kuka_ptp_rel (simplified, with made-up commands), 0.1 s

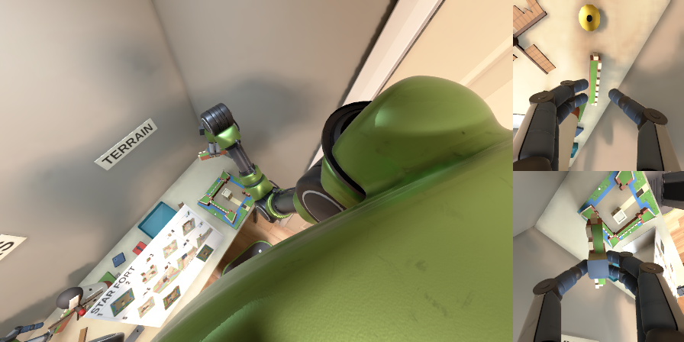R joints -5 13 126 -5 -98 -156, 536 -163 1160, 6 20 -98, -95 30 0, 19, tips 0 -18 145, 12 18 146, -12 17 146. L joints 64 23 64 40 -55 139, 419 701 904, 23 -12 -97, 83 54 13, 29, tips 0 23 145, 12 -23 146, -12 -23 147. Torso joints 757. Base. Camera 85 -39 1745, 38 -31 -87, -62 -78 0

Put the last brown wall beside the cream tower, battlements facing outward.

R: PTP_REL {A1 0.05, A2 -0.03, A3 0.05, A4 0.04, A5 -0.01, A6 -0.02}
R: GRIP(4.0)
L: PTP_REL {A1 -0.02, A2 1.09, A3 -1.99, A4 -0.28, A5 -0.43, A6 0.48}
L: GRIP(28.7)
